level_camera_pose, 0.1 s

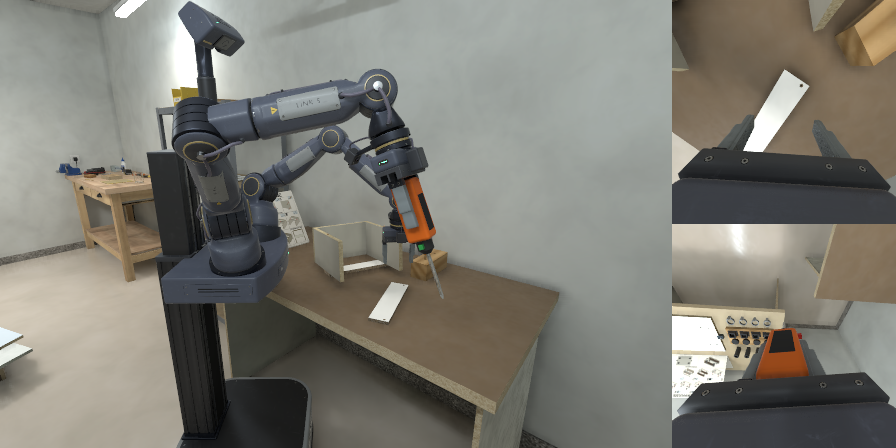R 139 154 574, 31 93 -21, 54 1 84, 42. L 220 463 1146, 0 100 -1, 100 0 5, 84. Base. Camera 597, 0 27 96, 100 1 0
R535539394531593479554501584042 L555616537500600499600500505084 B500500500

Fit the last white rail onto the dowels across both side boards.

R535538394531593479554501584032 L555624533500600500597500475084
